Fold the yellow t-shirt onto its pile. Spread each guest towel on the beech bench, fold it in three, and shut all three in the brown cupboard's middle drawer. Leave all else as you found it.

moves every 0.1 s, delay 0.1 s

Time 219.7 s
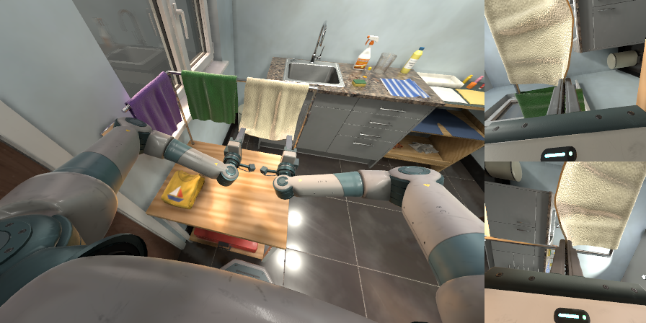C552 R552630385524505597501400505003e612595301 L499630397523505597499600495004e409589343 E514552

R492471476479500505500e510469507 L493470476479501505500e485459507
R493469478479500505500e508467509 L494469477479501505500e488456507
R494468480479500505500e507465509 L494467480479500505500
R494467482479500505500 L495466482479500506500
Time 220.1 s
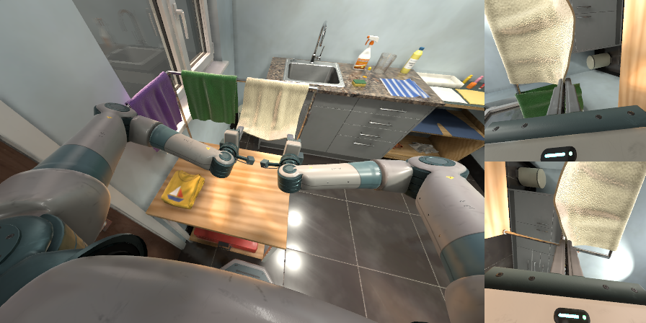C552 R549620376522531592507405530003e617583303 L497620389522531592493595469004e402573346 E514552

R495465484479500505500 L496464484479500506500
R495463485479500505500 L496463485480500505500
R495460486479500505500 L496460486480500505500
R495458486479500505500 L496458486480500505500
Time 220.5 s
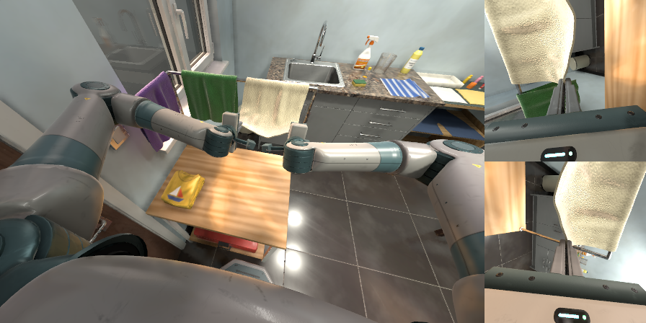C552 R548611372521549584511413548003e618575305 L495611385520550584488587452004e400562347 E514552

R495455487479500505500 L496455487479500505500
R495453488480500505500e498450508 L497453488479500505500
R496455489481500505500e499443507 L498454489481500504500e501453497
R497458491483500504500e500441502 L499458490483500504500e502458497
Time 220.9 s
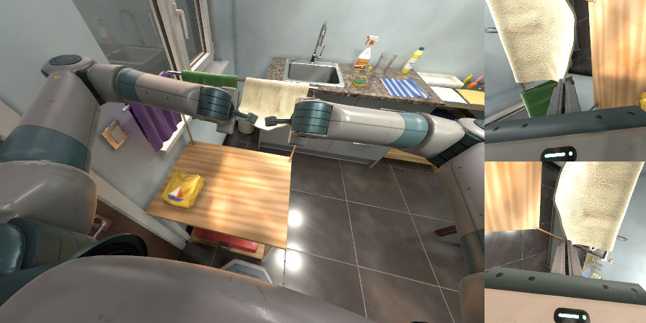C552 R546596369517570570516428568003e617557308 L494596381516570570483571432004e399543346 E514552

R498466492486500504500e499450500 L499466492486500503500
R498474494490500503500e501461498 L499474494490500502500
R499483496e501476498 L500483496494500501500
R500491498497500501500 L500491497497500501500
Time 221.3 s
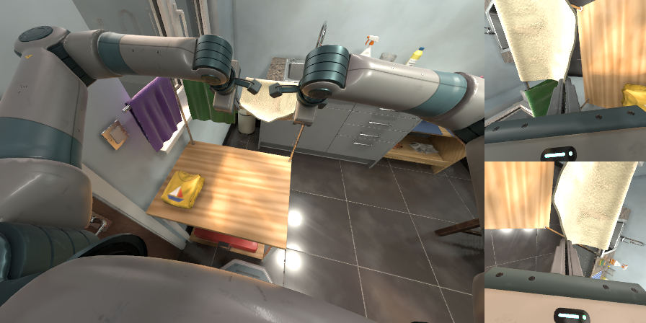C552 R545586367515579559518439577003e617545309 L493586380514579559481561423004e399535346 E514552

L500496498
hold
hold
hold
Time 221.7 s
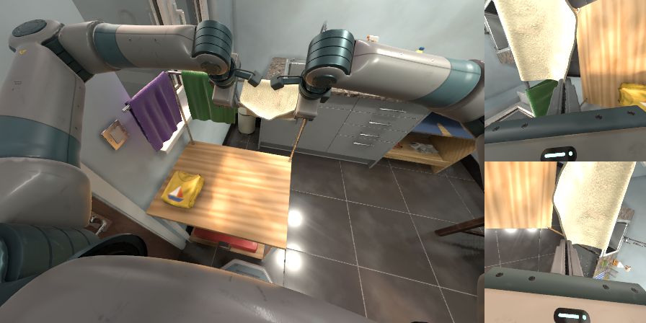C552 R545584367514581557519441579003e617542308 L493584379513581557481559421004e399534345 E514552

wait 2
B493500500
B481500500
B467499500
B454499500
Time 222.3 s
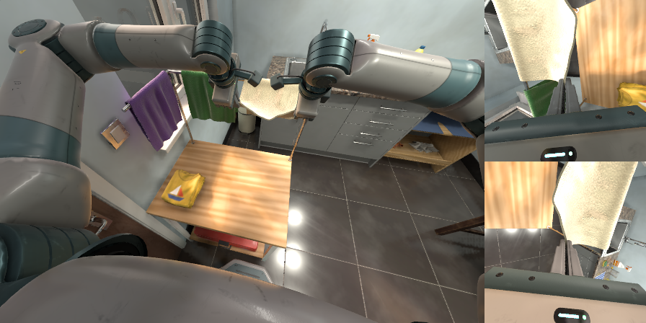C553 R545585366514581557519441579003e616542306 L493585378513581557481558421004e399533343 E514552

B445498500
B440498500
B439498500
B443499500
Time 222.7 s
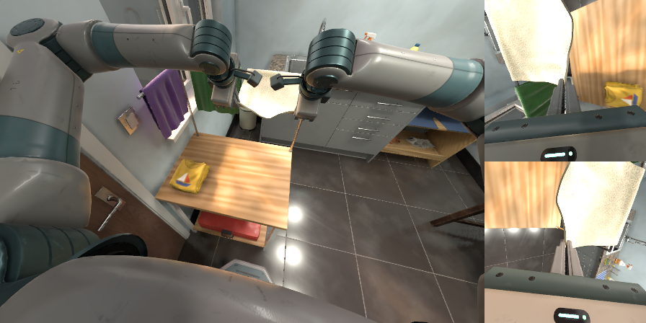C552 R545584366514580558518440578003e617542308 L493584378514581558481559422004e399533345 E514552

B451499500
B461499501
B474499500
B488500500
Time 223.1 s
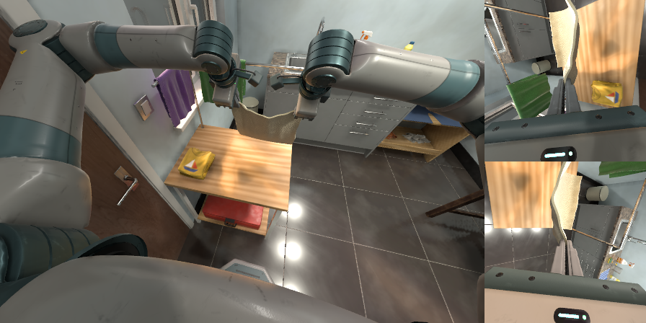C552 R545584368514580558518441578003e617542310 L493584380513581557481559422004e400534347 E514552

hold
hold
hold
hold
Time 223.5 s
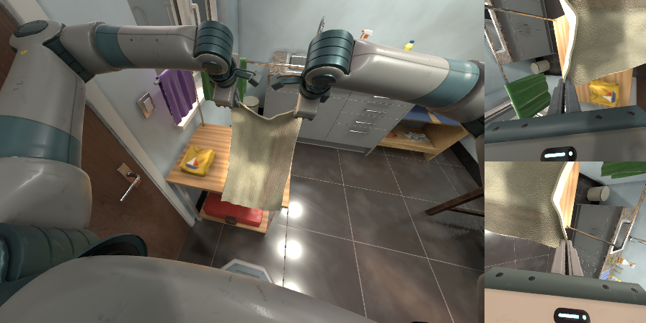C553 R545585367514581557519441579003e617542308 L493585380513581557481558421004e399534345 E514552

R499496493
hold
hold
hold
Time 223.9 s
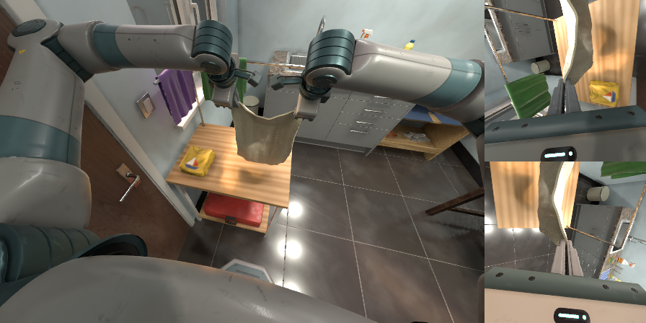C552 R545584366514580558518441578003e617542309 L493584379514581557481559422004e400534346 E514552

hold
hold
hold
hold
